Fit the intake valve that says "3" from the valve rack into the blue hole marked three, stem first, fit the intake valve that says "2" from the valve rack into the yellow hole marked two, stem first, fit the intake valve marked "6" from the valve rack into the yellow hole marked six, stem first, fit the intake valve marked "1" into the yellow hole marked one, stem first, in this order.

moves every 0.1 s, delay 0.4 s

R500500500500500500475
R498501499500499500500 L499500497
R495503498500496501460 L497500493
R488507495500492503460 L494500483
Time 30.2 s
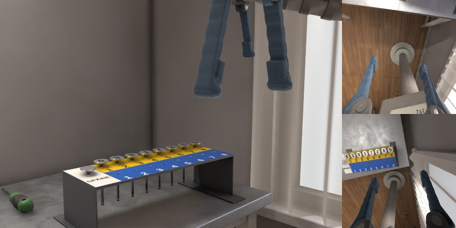C508 R538499491500600500575500566124e525463414 L524511370500600500575500566124e487450295

R481510492500487505460 L490500472
R472515488500480507465 L487500463
R464520484500474509500 L485500459
R455525481500468510500 L487500464
R449528478500464512500 L491500473
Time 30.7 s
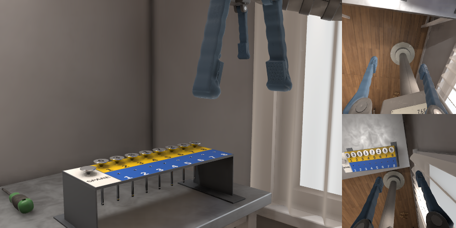C508 R537499491499600500574500568098e525463413 L523511369500600500575500566124e487450293

R445530476499461513500 L495500483
R443531475499460514500
R443532474499459514500 L499500497
R443532474500459515500
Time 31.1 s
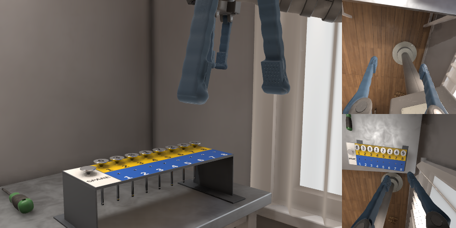C508 R526506486490599498551507586050e523465408 L518511356500600501575499566124e485451279

R443531474500459515500
R443531474500460515500
R445532475500461514500e499508507
R449533477499463513500
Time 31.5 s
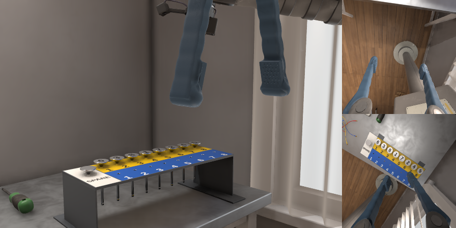C508 R507516478478597489506512599050e522468403 L517511351500600500575500566124e485451274

R454534479500467512500
R460536482500471511500
R469537485500477509500
R477537490500483507500
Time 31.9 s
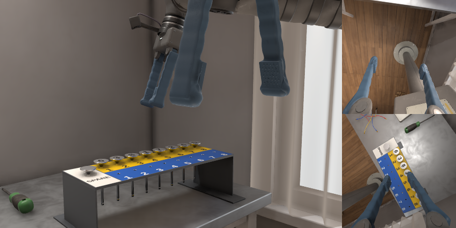C508 R488527469470593476458510590050e521471403 L517511351500600500575500566124e485451274

R486532494500490504500
R493526497500495503500
R497516499
hold
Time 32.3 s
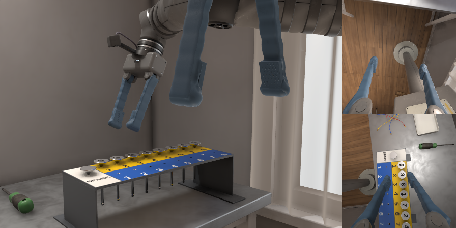C508 R473539463470589465428503569050e521477407 L517511351500600500575500566124e485451274

hold
hold
R500501500
R500508500
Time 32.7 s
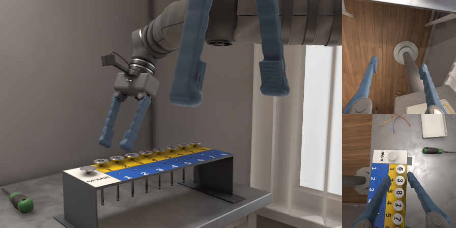C508 R470548461470587462421500562050e521483409 L517511351500600500575500566124e485451274

R501514500
R501517500
R501514500
R500508500
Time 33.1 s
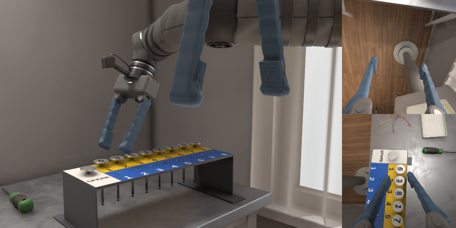C508 R470549461470587462421500562050e521483409 L517511351500600500575500566124e485451274

hold
hold
R500500500500500500460
R500500500500500500460
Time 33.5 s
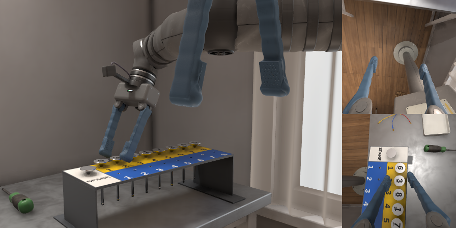C508 R470554461470587462422500562050e521486409 L517511351500600500575500566124e485451274

R500500500500500500460
R500500500500500500460
R500500500500500500490
R500500500500500500490
R500500500500500500490
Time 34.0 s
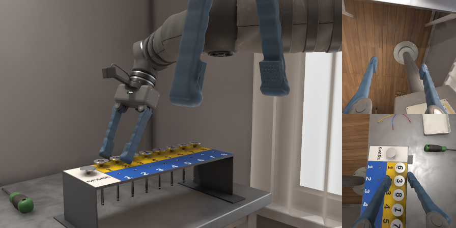C508 R470554461470587462422500562044e521487409 L517511351500600500575500566124e485451274

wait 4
R500495501
R500489500
R500479500
R500470500
R500462500
R500458500
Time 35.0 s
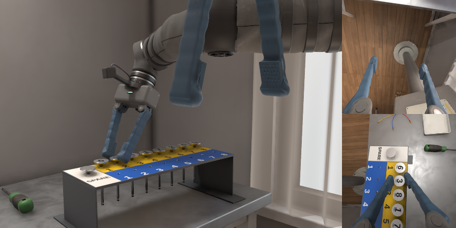C508 R470554461470587462422500562031e521486409 L517511351500600500575500566124e485451274

R500457500
R500460500
R500466501
R501473500
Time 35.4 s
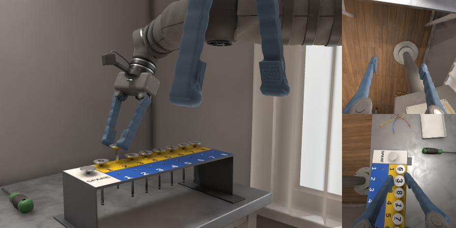C508 R470546461469587462422500562031e521481409 L517511351500600500575500566124e485451274

R504480499
R510487496
R521493492
R532497488
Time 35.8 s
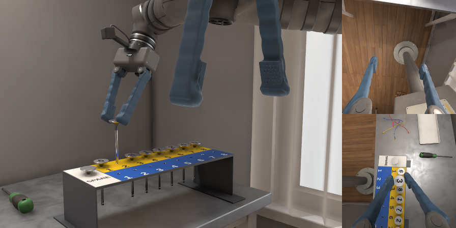C508 R470532461470587462422500562031e522473409 L517511351500600500575500566124e485451274

R539499485500499499500e502480475
R540500485e503479477
R533502487
R524505491
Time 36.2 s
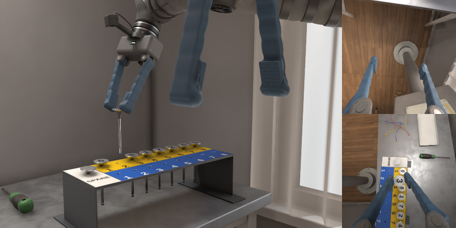C508 R472527461469587462422499562031e522469407 L517511351500600500575500566124e485451274

R513508495
R506510498
R502509500
R501508500
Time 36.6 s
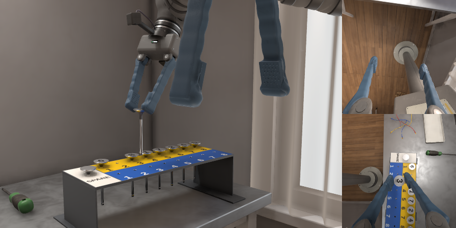C508 R485526455469587462422499562031e523463399 L517511351500600500575500566124e485451274

hold
hold
hold
hold
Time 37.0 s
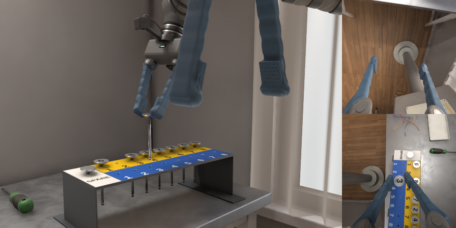C508 R489529454470587462421500561031e523463397 L517511351500600500575500566124e485451274

R500501500
R500503500
R500504500
R500504500
R499504500
R499504500
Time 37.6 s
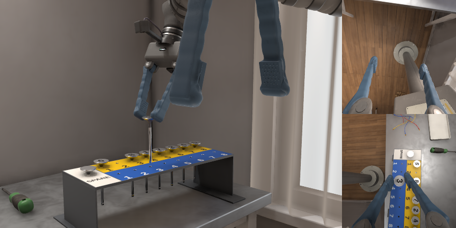C508 R489531454470587462421500561031e522464397 L517511351500600500575500566124e485451274

R500505500
R500505500
hold
hold
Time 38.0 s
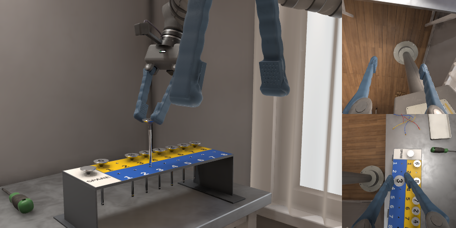C508 R489532454470587462421500561031e522465397 L517511351500600500575500566124e485451274

hold
hold
R500505500
R501511500
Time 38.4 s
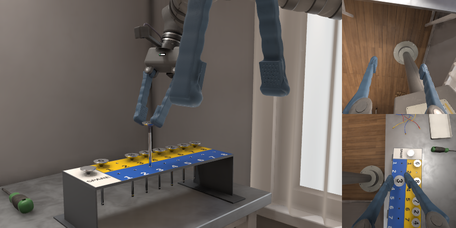C508 R489533454470587462421500561031e522466397 L517511351500600500575500566124e485451274

R501521500500500501500
R501529500
R501536500
R500538500
R500534500
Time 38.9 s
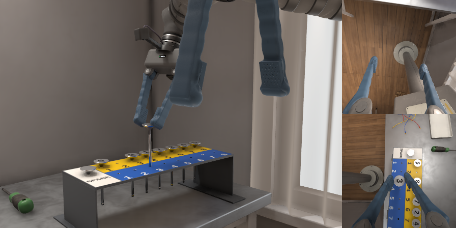C508 R489535454470588462421500561031e522467397 L517511351500600500575500566124e485451274

R500529500
R500521500
R500514500501501500519
hold
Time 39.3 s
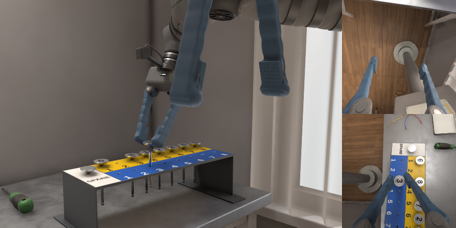C508 R489544454470587461421500561031e520474398 L517511351500600500575500566124e485451274

hold
hold
hold
hold
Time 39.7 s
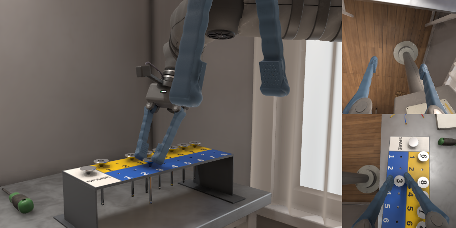C508 R489554454470587462421499562031e520480398 L517511351500600500575500566124e485451274

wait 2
R500492500
R501484501
R502479506501500500500
R505481513502500498500
R509488526505500496500
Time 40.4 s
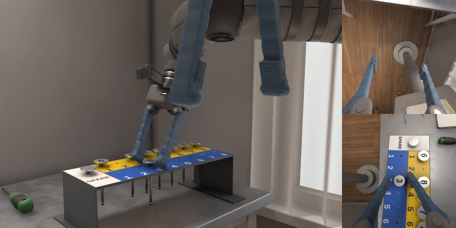C508 R489554454469588463422499562050e520481397 L517511351500600500575500566124e485451274

R514494539508500493500
R518498551511500491500
R521500557512500490500
R521501558512500490500e504507530
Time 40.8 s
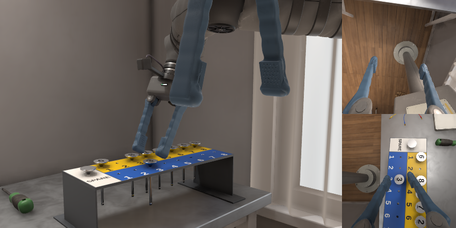C508 R490549456470588463422499562050e520477398 L517511351500600500575500566124e485451274

R520502553512500491500
R515505542510500493500
R510509529507500495500
R505509516
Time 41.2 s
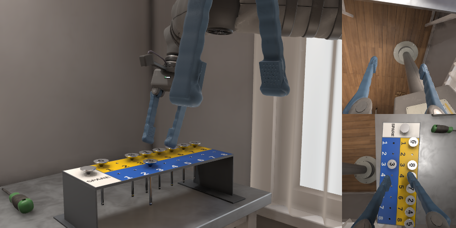C508 R494547468477593471421499562050e521479406 L517511351500600500575500566124e485451274

hold
hold
hold
R500506500
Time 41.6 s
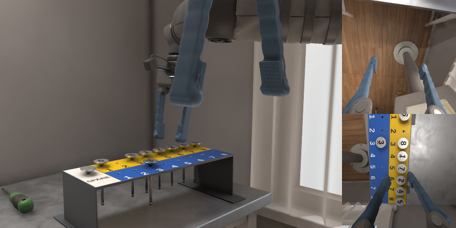C508 R501549486487598483421500562050e522482414 L517511351500600500575500566124e485451274

R501511500
R501514500
R500512500
R500508500
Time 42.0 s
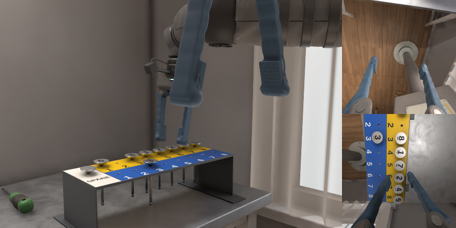C508 R501550488488598485421500562050e522483415 L517511351500600500575500566124e485451274

hold
hold
R500500500500500500460
R500500500500500500460
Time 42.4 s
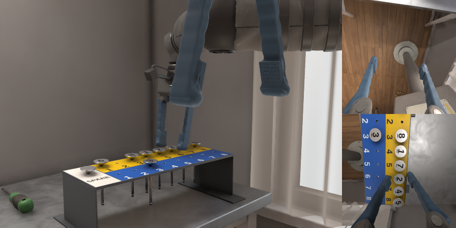C508 R501554488488598485421500562050e522485415 L517511351500600500575500566124e485451274

R500500500500500500460
R500500500500500500460
R500500500500500500490
R500500500500500500490
R500500500500500500490
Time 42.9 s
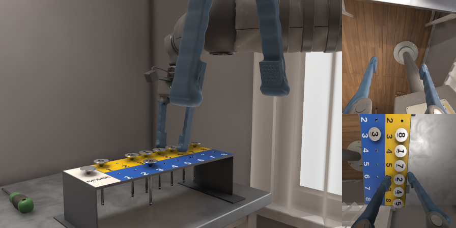C508 R501555488488598485421500562050e522486415 L517511351500600500575500566124e485451274

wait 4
R500495500
R500489500
R500479500
R500470500
R500462500
R500458500
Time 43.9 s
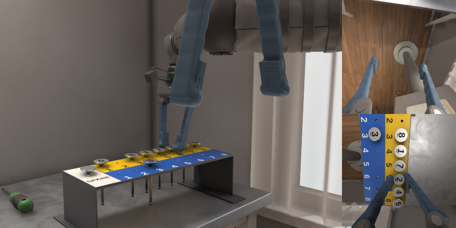C508 R501555488488598485421500562031e522486415 L517511351500600500575500566124e485451274

R500457500
R500460500
R500466500
R499473500
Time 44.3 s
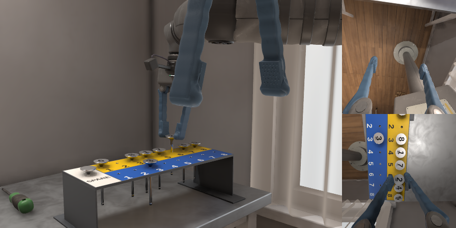C508 R501548488488598485421500562031e522481415 L517511351500600500575500566124e485451274

R496480497
R491487493
R482493485
R473497477
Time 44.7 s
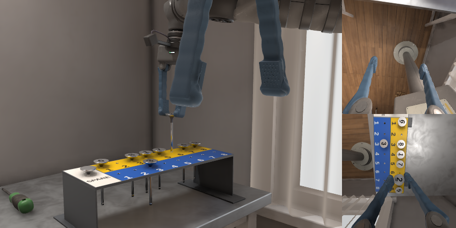C508 R501533488488598485421500562031e523472415 L517511351500600500575500566124e485451274

R464499470
R460500466
R457500464
R456500463e496506479
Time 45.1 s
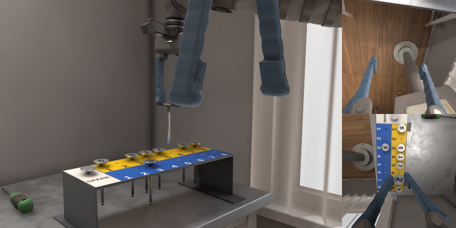C508 R499527486488598485421500562031e524469414 L517511351500600500575500566124e485451274

R459500465
R463500468
R472502476
R480505483
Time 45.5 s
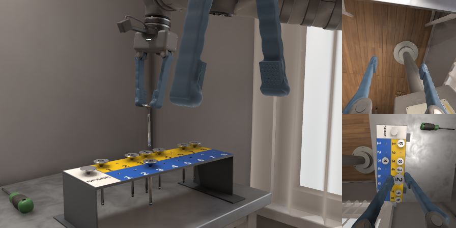C508 R486527475488598485421500562031e522471407 L517511351500600500575500566124e485451274

R489508491
R495509496
R498509499
R500507500
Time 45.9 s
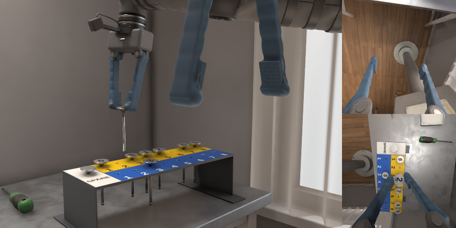C508 R473527464489598485421500562031e521474402 L517511351500600500575500566124e485451274

hold
R500502500
hold
hold
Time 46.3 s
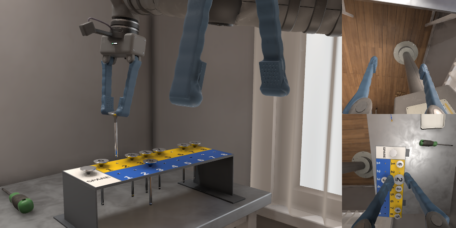C508 R470530462488598485421500562031e520476401 L517511351500600500575500566124e485451274

R501501500
R501502500
R501503500
R501504500
R501504500
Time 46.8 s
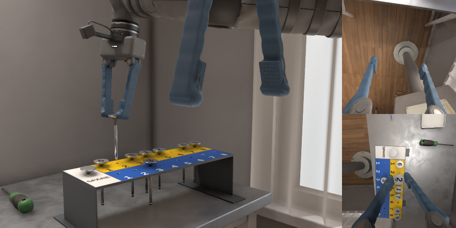C508 R470531462488598485421500562031e520477401 L517511351500600500575500566124e485451274

R500504500
R500504500
R500504500
R500503500
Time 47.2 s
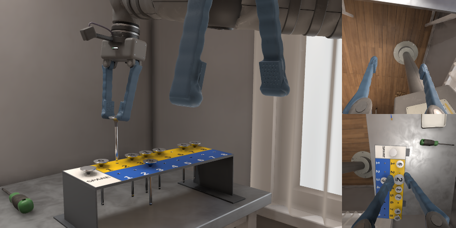C508 R471532462488598485421500562031e520477400 L517511351500600500575500566124e485451274

hold
R500501500
hold
hold
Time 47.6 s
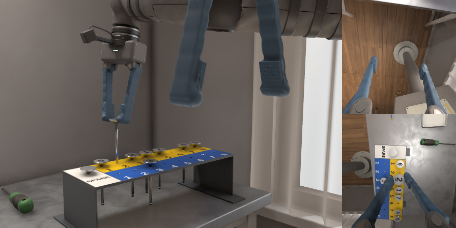C508 R471533462488598485421500562031e520478400 L517511351500600500575500566124e485451274

R500505500
R500512500
R500521500
R500529500
R500535500
R500538500
